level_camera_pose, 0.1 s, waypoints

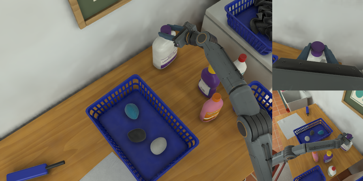R 66 1121 909, -65 44 62, 69 -1 72, 57. Camera 1393, -7 89 45, 100 8 0
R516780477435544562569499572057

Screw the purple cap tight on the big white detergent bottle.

R517783478458545579588499547047
